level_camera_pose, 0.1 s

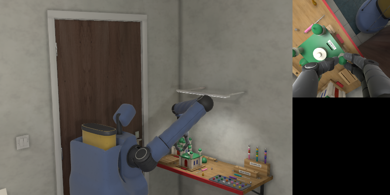R 278 896 2913, -1 100 1, -100 -1 -5, 11, tips 0 -17 175, 15 15 176, -15 18 177. Base. Camera 1049, 0 16 99, 100 1 0
R569724978499600501400499495011t500500500i500500500m500500500 B500500500

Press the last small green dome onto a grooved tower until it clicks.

R570728978499600500400499495000t500532482i500475489m500474489
